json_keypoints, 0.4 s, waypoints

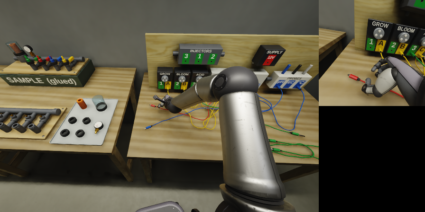R 635 -129 50, 37 49 -79, 80 -61 0, 13, tips 14 21 90, 14 58 92, 5 36 62, -8 34 55. Base. Head -12 48. Camera 129 -18 603, 65 -14 -74, -21 -98 0
{"arm": {"points": [590.9, -188.0, 144.9, 622.2, -119.2, 50.4, 648.5, -139.2, 50.2], "thumb": [14.2, 21.4, 90.2], "index": [14.1, 57.7, 91.9], "middle": [5.1, 36.3, 62.3], "ring": [-8.3, 33.5, 55.3]}, "base": [0.0, 0.0, 0.000], "head": [-0.209, 0.836]}

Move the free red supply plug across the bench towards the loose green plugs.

{"arm": {"points": [621.7, -155.4, 108.4, 648.5, -85.2, 13.4, 676.4, -103.4, 13.6], "thumb": [14.2, 21.2, 90.2], "index": [13.8, 57.5, 91.8], "middle": [5.0, 36.4, 62.5], "ring": [-8.3, 33.5, 55.4]}, "base": [0.0, -0.1, 0.000]}
